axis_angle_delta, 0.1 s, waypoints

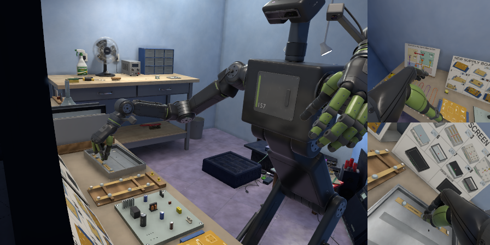R 538 -453 40, 0 -1 -100, 100 9 0, 0, tips 14 37 126, 17 49 125, 7 44 67, -10 41 60, -22 41 54. L 439 327 387, 35 -42 -84, -76 -65 1, 96, tips 15 12 123, 21 -106 124, 4 -106 125, -13 -107 122, -28 -104 102. Base. Camera 885 568 513, -56 -78 -29, -82 57 5

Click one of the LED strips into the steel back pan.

right position: 0.0 0.4 2.4; rotation: 0.11 0.06 -0.99 0.7; gripper: 0.5; thumb: 0.0 -0.9 -0.1; index: -0.2 1.4 0.1; middle: 0.0 0.0 0.4; ring: 0.0 0.0 0.2; little: 0.0 0.0 0.2
left position: 0.0 0.0 0.0; rotation: -0.19 -0.22 -0.96 0.4
base: 0.0 0.0 0.0
